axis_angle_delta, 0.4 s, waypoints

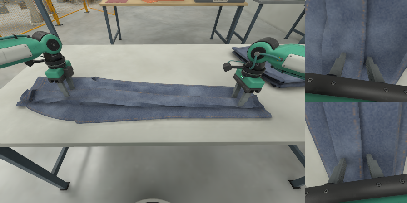R 552 -363 822, -10 0 -99, 99 1 -10, 47. L 610 380 821, -11 1 -99, 99 1 -11, 46. Base. Head 0 46. Camera 135 0 1240, 69 0 -72, 0 -100 0

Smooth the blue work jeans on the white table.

right position: 0.4 0.0 -0.2; rotation: -0.13 0.96 0.24 0.1; gripper: 3.2
left position: 0.3 0.0 -0.1; rotation: 0.06 0.99 -0.12 0.1; gripper: 3.3
base: 0.0 0.0 0.0
